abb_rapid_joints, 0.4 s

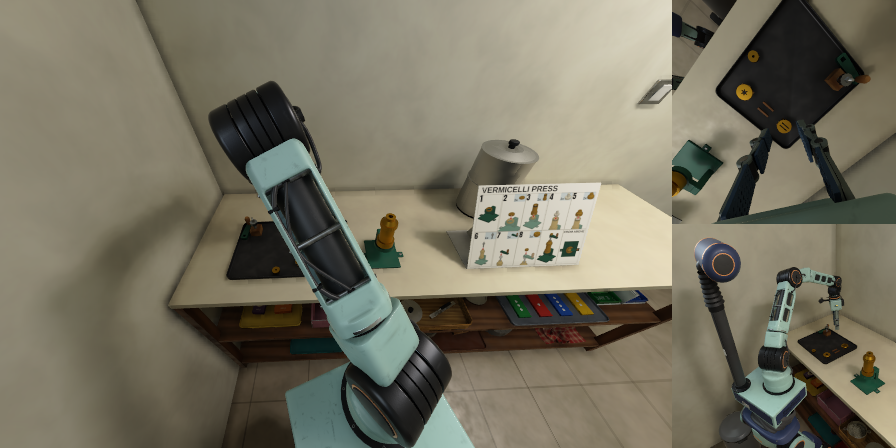R joints -22 42 -28 78 17 62 44, 618 39 980, 4 -5 -100, 78 63 0, 46. Torso joints 359. Base. Head -22 45. Camera -4 105 1498, 66 -27 -71, -38 -93 0
MoveAbsJ [-22.4,41.9,-27.7,78.4,17.5,62.1,44.3], vmax, fine, tool0;
g_MoveTo 45.7;
Set_torso [358.8];
Set_base [0.0,0.0,0.0];
Set_head [-22.0,44.9];

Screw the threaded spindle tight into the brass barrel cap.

MoveAbsJ [-19.1,53.5,-15.2,60.6,12.7,62.4,6.0], vmax, fine, tool0;
